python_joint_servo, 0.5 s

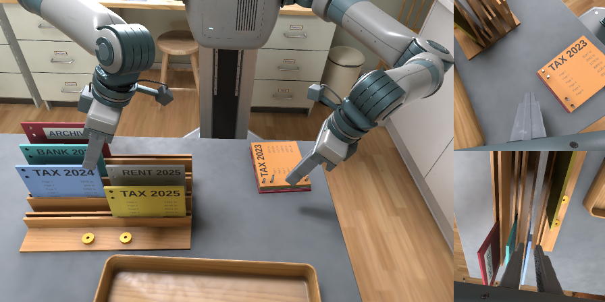R joints 110 29 -109 82 -88 101 -43, 694 -290 984, 2 -40 -92, 100 3 1, 20. L joints 81 33 -70 83 98 -90 114, 675 130 914, -7 -37 -93, -91 41 -10, 0. Torso joints 609. Base. Camera 1159 -49 1479, -71 4 -71, 1 100 5
right.servo_j([1.923, 0.505, -1.903, 1.429, -1.535, 1.762, -0.757])
right.gripper.move(0.020)
left.servo_j([1.422, 0.576, -1.224, 1.454, 1.711, -1.572, 1.997])
left.gripper.move(0.000)
torso.move(0.609)
base.move(0.000, 0.000, 0.000)

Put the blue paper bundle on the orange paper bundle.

right.servo_j([1.868, 0.535, -1.921, 1.456, -1.580, 1.710, -0.743])
